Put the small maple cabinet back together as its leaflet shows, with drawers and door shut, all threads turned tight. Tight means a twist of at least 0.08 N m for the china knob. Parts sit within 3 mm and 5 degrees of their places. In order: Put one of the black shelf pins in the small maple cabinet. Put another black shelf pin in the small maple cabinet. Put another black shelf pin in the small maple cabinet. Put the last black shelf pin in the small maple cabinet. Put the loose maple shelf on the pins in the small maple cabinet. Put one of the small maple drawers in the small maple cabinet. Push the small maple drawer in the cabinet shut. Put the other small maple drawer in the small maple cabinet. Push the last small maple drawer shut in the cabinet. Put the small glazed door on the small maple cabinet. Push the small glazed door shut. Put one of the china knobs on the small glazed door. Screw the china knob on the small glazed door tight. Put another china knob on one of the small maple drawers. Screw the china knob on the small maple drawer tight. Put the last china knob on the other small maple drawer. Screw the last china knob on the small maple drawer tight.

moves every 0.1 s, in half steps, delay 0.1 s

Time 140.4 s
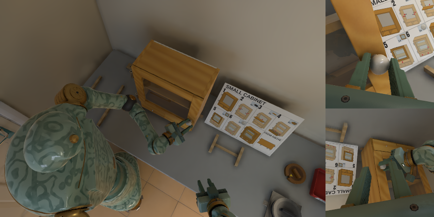C565 R537713269488574567401498485030e491713201 L531745341579515560546552428030e448741369

L497498500501500502500
hold
hold
L497498500464494471512
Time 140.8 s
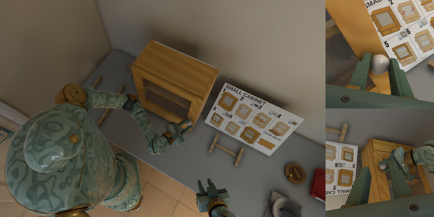C565 R537713269488574567401498485030e491713201 L531745341579515560544555429030e449740370

L497498500430486444500
L497498500418484436500e476528478
L500498500417484435500
L500500500417484435500
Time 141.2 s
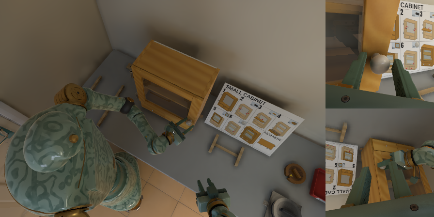C565 R536712269488574567401498485030e491713201 L531744341578515560561495421042e445745367

L497500500419484435500
L497498500419484435500e475522474
L498498501419484435500
L500500500418484436500
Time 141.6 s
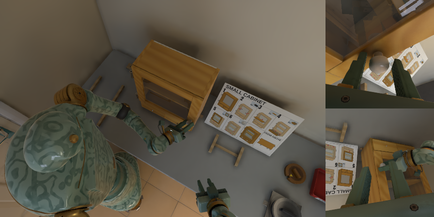C565 R537712269488574567401498485030e491713201 L531744342578514561549425455042e439750361

L499500498418486436500
L497498500421484436500e478516472
L497498500419484435500
L500498500419484435500
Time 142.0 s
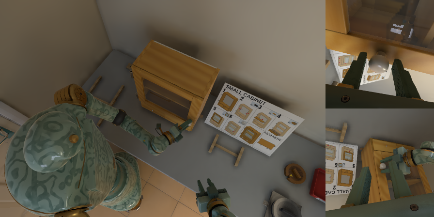C565 R537713269488574567401498485030e491713201 L531744342578514561506401515042e434755354

L500500500418484436500
L497500500421486436500e480508467
L497500500419486435500
L499498498417484435500
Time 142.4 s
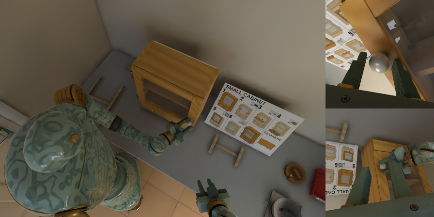C565 R537712269488574567401498485030e491713201 L531744342578514561460437566042e429757346

L499500498423486439500e485504468
L499500498454492463500
hold
L498498501499500498500
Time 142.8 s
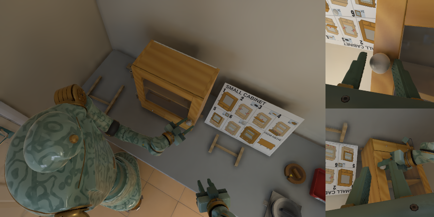C565 R537713269488574567401498485030e491713201 L531744342578514561440488579042e426758339

L498498501500500500500
L500500500505500506486
L500500500535506528500
L498498501567512553500
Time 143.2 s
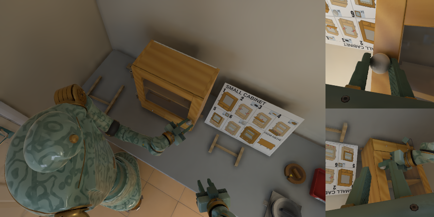C565 R537713269488574567401498485030e491713201 L531744342577515562441482579030e426758339

L498498501582516564500e520496541
L498498501582516564500
L498498501585516564500
L498498501586516566500e524488540
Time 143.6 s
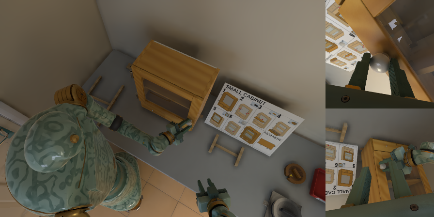C565 R537713269488574567401498485030e491713201 L531744342578515561474419553030e430757347

L498498501585516564500
L498496501582514564500
L498496501585514564500
L501496502585516564500e528478539
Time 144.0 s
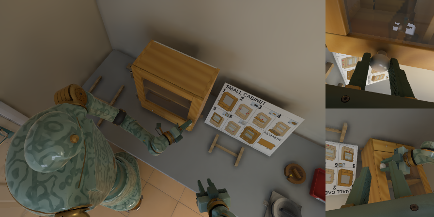C565 R537713269488574567401498485030e491713201 L531745341578515561524403494030e434755354

L501496502585516564500
L501496502585516564500
L501498502585516564500
L500498500583518565500e529472533
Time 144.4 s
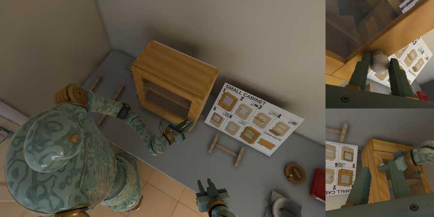C565 R537713269488574567401498485030e491713201 L531745341578515561559448438030e440750361

L500498500582518564500
L500498500582518564500
L500498500582518564500
L500498500578516559500
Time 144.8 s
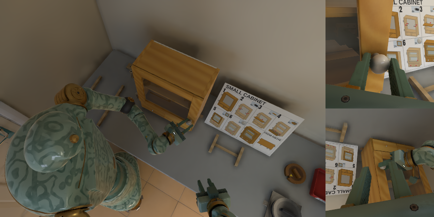C565 R537713269488574567401498485030e491713201 L531745341578515560556525421030e446744367

L498498501550510536500
L498498501516504512500
hold
hold
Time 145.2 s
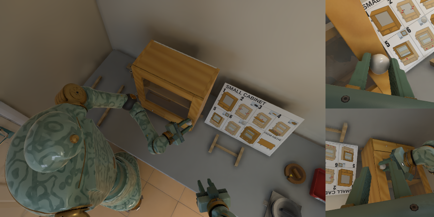C565 R537713269488574567401498485030e491713201 L531745341579515560541559431030e449740370

L497498500465492472512e492510491
L497498500430486444500
L497498500417484435500
L499498498417484435500
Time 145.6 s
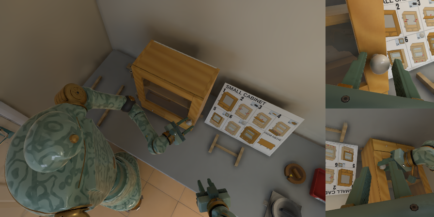C565 R537712269488574567401498485030e491713201 L531744341578515560557521421042e447743369

L499498498418484433500
L500500500419484435500e476524476
L500500500418484436500
L498498501418484436500
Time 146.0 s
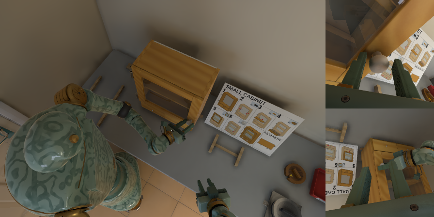C565 R537713269488574567401498485030e491713201 L531744342578514561557445440042e441749363

L497498500418484433500e475520471
L499500498418484433500
L499500498419486435500
L497500500419486435500
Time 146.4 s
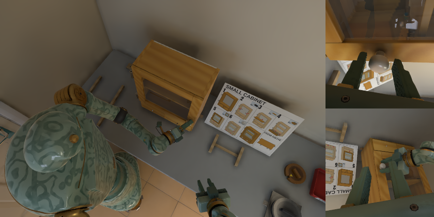C565 R537712269488574567401498485030e491713201 L531744342578514561521402496042e436753356

L498498501418484436500e480512467
L498498501418484436500
L499500498418484436500
L499500498418484436500e480508465
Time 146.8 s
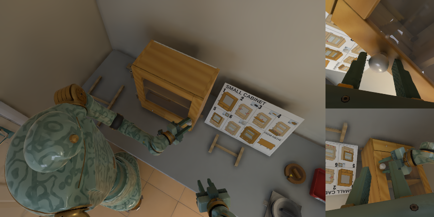C565 R537713269488574567401498485030e491713201 L531744342578514561472420554042e431757348

L499498498419484435500
L498498501426486440500
L498500501454492463500
L499500498484498488500
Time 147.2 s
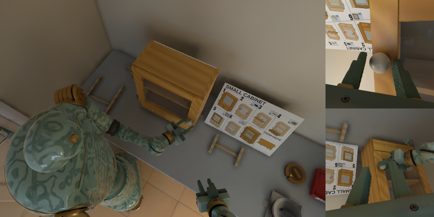C565 R537713269488574567401498485030e491713201 L531744342578514562441480578042e426758340

hold
L498498501
hold
L500500500507500505485
L500500500535506528500
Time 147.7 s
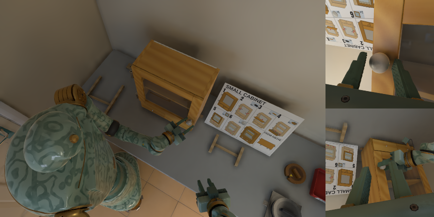C565 R537713269488574567401498485030e491713201 L531744342578514561441483579042e426758339

L498498501567512553500e517496535
L498498501582516564500
L498498501583516565500
L498498501585516564500
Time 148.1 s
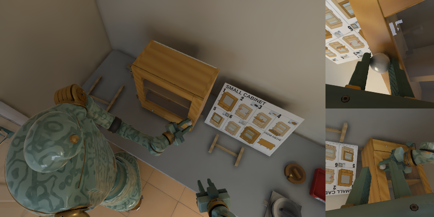C565 R537713269488574567401498485030e491713201 L531744342578515561461436566030e429757345

L498498501585516564500e525488541
L498496501585514564500
L501496502584516563500
L501496502584516563500
